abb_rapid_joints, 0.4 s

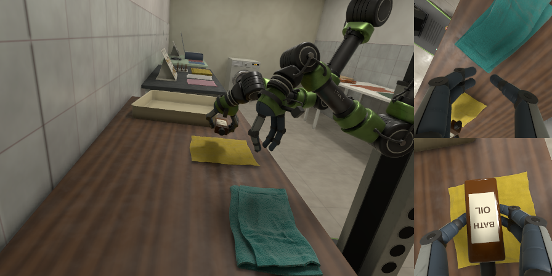R joints -27 22 81 -44 -76 -157, 622 -98 918, 3 -48 -88, -99 8 -7, 46, tips 0 -31 144, 12 32 146, -12 32 146. L joints -4 11 116 -23 -92 -151, 547 234 992, 0 0 -100, 84 54 0, 24, tips 0 21 145, 12 -20 146, -12 -20 147. Torso joints 661. Base. Camera 758 852 1249, -8 -92 -37, -99 5 10
T_ROB_R: MoveAbsJ [-26.9,22.2,80.7,-43.9,-75.6,-157.3], vmax, fine, tool0;
T_ROB_R: g_MoveTo 46.2;
T_ROB_R: Set_thumb [0.0,-31.0,144.3];
T_ROB_R: Set_index [11.5,32.3,146.1];
T_ROB_R: Set_middle [-11.5,32.2,146.1];
T_ROB_L: MoveAbsJ [-3.6,10.9,116.0,-22.5,-92.4,-151.4], vmax, fine, tool0;
T_ROB_L: g_MoveTo 24.5;
T_ROB_L: Set_thumb [0.0,21.2,145.4];
T_ROB_L: Set_index [11.5,-20.2,146.3];
T_ROB_L: Set_middle [-11.5,-20.5,146.5];
Set_torso [660.9];
Set_base [0.0,0.0,0.0];

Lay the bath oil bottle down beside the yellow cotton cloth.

T_ROB_R: MoveAbsJ [-26.6,22.8,70.1,-43.1,-68.6,-156.7], vmax, fine, tool0;
T_ROB_R: g_MoveTo 31.5;
T_ROB_R: Set_thumb [0.0,-12.0,139.3];
T_ROB_R: Set_index [11.5,14.8,142.2];
T_ROB_R: Set_middle [-11.5,14.6,142.1];
T_ROB_L: Set_thumb [0.0,21.9,145.5];
T_ROB_L: Set_index [11.5,-20.4,146.6];
T_ROB_L: Set_middle [-11.5,-21.0,146.6];
Set_base [0.0,-0.1,0.0];
